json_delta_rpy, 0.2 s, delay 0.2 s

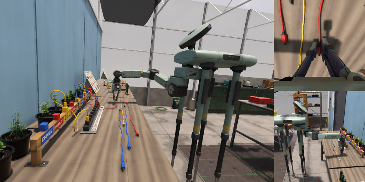R 696 -318 862, 1 -1 -100, 98 22 1, 12. Base. Camera 682 1023 1174, -14 -98 -16, -99 13 8

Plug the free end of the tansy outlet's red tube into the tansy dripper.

{"arm": {"position": {"x": 12.1, "y": -0.7, "z": 44.6}, "rotation": {"roll": 8.6, "pitch": 1.4, "yaw": -6.3}, "grip": 0.00}}
